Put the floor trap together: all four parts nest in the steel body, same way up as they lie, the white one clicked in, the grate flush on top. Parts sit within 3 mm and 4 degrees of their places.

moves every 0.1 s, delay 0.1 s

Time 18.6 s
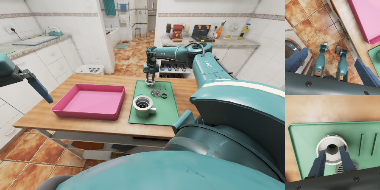C543 R520609409500600500599500512032e561538348 L427550288501600500575499567110e392510223 E458543

R500506500
R500502500500501500515
R500500500
hold
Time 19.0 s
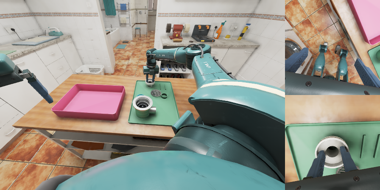C543 R520611409500600500599500511040e560539348 L427550288501600500575499567110e392510223 E458543

hold
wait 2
R500493500
R500484500e502491499
R499469498e505485498
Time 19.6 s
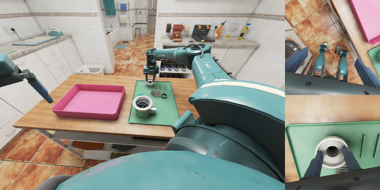C543 R520610409500600500599500511045e560538348 L427550288501600500575499567110e392510223 E458543

R498459493e510482496
R496456481
R493461468
R491469458
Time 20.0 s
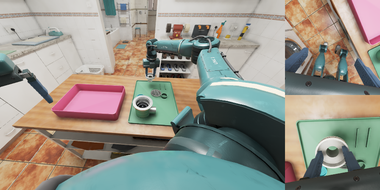C543 R519595406500600500599500511045e565532347 L427550288501600500575499567110e392510223 E458543

R490478452
R489487448
R488492446
R488496445
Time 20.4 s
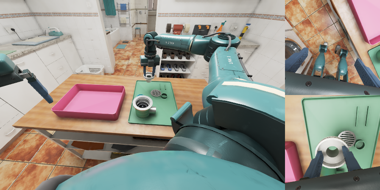C543 R515585386500600501599500511045e576530342 L427550288501600500575499567110e392510223 E458543

R488499444
R488501444e506498496
R488501445
R488501448
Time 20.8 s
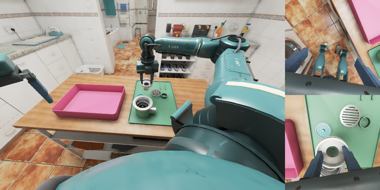C543 R510584364500600501599500511045e581530340 L427550288501600500575499567110e392510223 E458543

R490501452
R492501464
R495500477
R497500489
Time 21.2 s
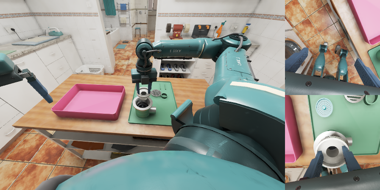C543 R506584345500600501599500511045e580529340 L427550288501600500575499567110e392510223 E458543

hold
hold
hold
R499506500
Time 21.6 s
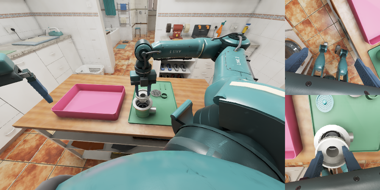C543 R505584342500600500599500511045e580529340 L427550288501600500575499567110e392510223 E458543

R499513500499500500500
R499523499
R500529500
R500529499
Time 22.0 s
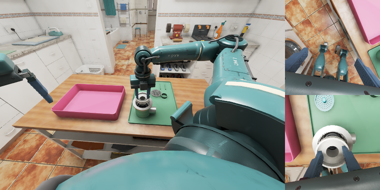C543 R504591342500600499599500511045e579530340 L427550288501600500575499567110e392510223 E458543

R500523500e499501501
R500518500e499499501
R500515500e499501501
R500513499e497504502
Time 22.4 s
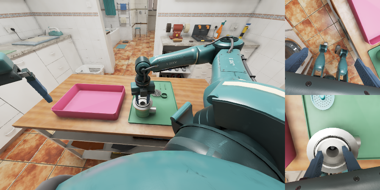C543 R504600342500600500599500511045e578531341 L427550288501600500575499567110e392510223 E458543

R500512499
R500510499
R500510499
R500512499
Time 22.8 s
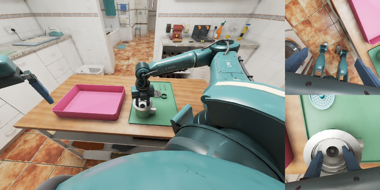C543 R504605342500600501599500511044e577534342 L427551288501600500575499567110e391510224 E458543

R501514499
R500514499
hold
hold
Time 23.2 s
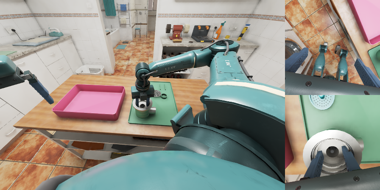C543 R504605343500600501599500511044e577534343 L426551288501600500575499567110e391510224 E458543

R500510499
R500506499
R500502499
R500499499499500500500
R500498499
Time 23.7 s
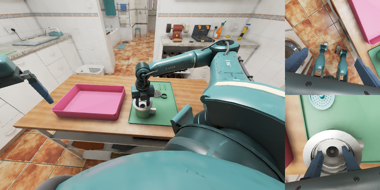C543 R504605342500600500599500511044e578534342 L427551288501600500575499567110e391510223 E458543

hold
hold
R500498499499500500490
R500498499499500500490
R500498499499500500491
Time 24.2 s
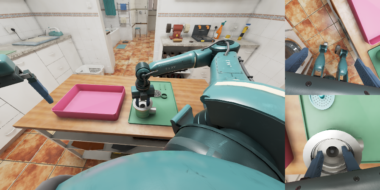C543 R504605342500600500599500511038e578534342 L427551288501600500575499567110e392510223 E458543

R500500500
hold
hold
hold
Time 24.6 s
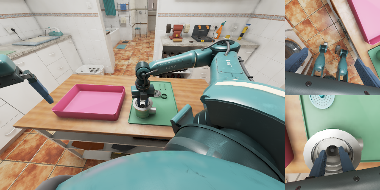C543 R504605342500600499599500511029e578534342 L427551288501600500575499567110e391510223 E458543

R500493500
R500483501
R499469505501500500500
R499461512
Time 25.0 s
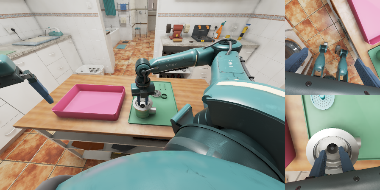C543 R505600342500600499599500511029e578533341 L427551288501600500575499567110e391510223 E458543

R497471530
R495489545e492493503
R495508552e485495506
R495520552
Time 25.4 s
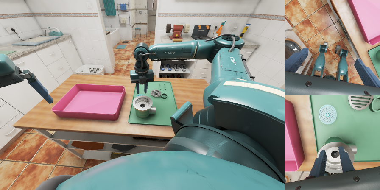C543 R503590356500600500599500511029e577530341 L427550288501600500574499567110e391510223 E458543

R496531542
R497538531
R498533517
R500524507
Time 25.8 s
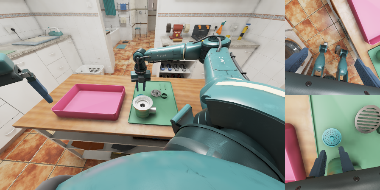C543 R502602372500600499599500511029e570531345 L427550288501600500575499567110e392510223 E458543

R500512501
hold
R500501500
hold
hold
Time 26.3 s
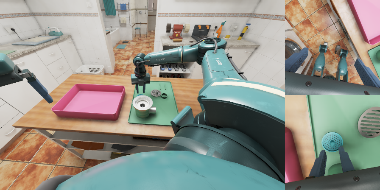C543 R502607373500600500599500511029e569533345 L427550288501600500575499567110e392510223 E458543

hold
R500506501
R500512502
R500517502
R500518502
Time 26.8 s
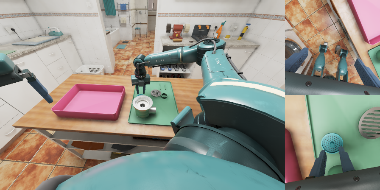C543 R502609373500600500599500511029e568534346 L427550288501600500575499567110e392510223 E458543

R500517501
R500515501
R500513501
R500511500
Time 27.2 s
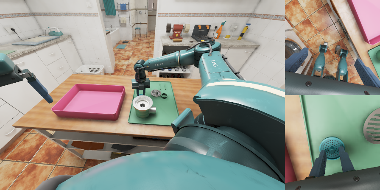C543 R502616374500600500599500511029e567536346 L427550288501600500575499567110e392510223 E458543

R500506500
R500502500
hold
R500500500501500500470
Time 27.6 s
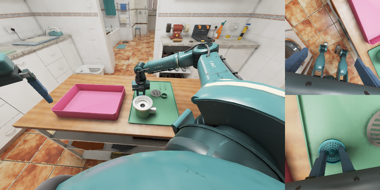C543 R502619374500600500599500511029e566537347 L427550288501600500575499567110e392510223 E458543

hold
hold
hold
hold
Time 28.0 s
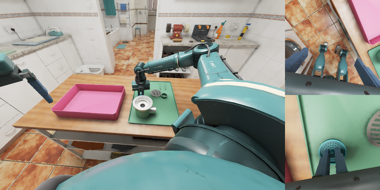C543 R502619374500600501599500511012e566537347 L427550288501600500575499567110e392510223 E458543

hold
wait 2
R500493500
R500483500e505493498
R500468498499500501500e506486497
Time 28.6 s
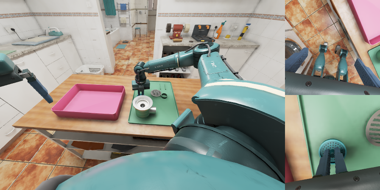C543 R502617374500600501599500511011e566537346 L427550288501600500575499567110e392510223 E458543

R501456495e511485495
R502450487
R503452477
R504465464
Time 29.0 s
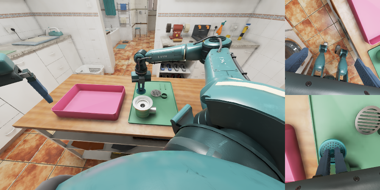C543 R502599370499600500599501511011e571531344 L427550288501600500575499567110e392510223 E458543

R504480453499500499500
R505493448
R505500450
R504502462
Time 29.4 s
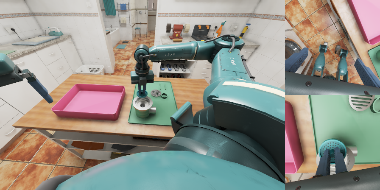C543 R504592351500600500599500511011e578530341 L427550288501600500575499567110e392510223 E458543

R502502475
R501502488
hold
hold
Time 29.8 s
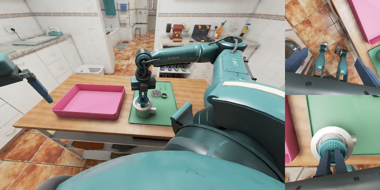C543 R505592342500600500599500511011e580531340 L427550288501600500575499567110e392510223 E458543

R500500500
R500501500
R499506500
R499512500501500500500e497498501
R499516500
